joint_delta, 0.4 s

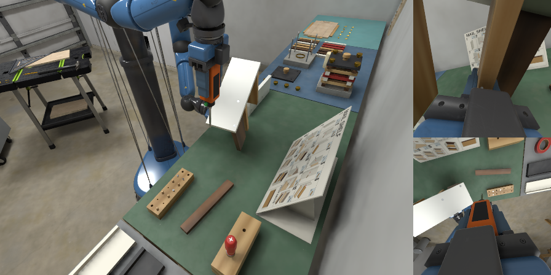R joints -34 71 38 0 -112 0, 626 153 1257, -4 -3 -100, 56 -83 0, 46. L joints -14 -16 86 -98 -60 82, 459 317 982, 71 70 -6, 60 -64 -48, 22. Torso joints 831. Base. Camera 1092 -9 1557, -69 21 -70, 35 93 -7

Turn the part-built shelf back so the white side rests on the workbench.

R596494529499471499491 L507499520519494186478 B500500500
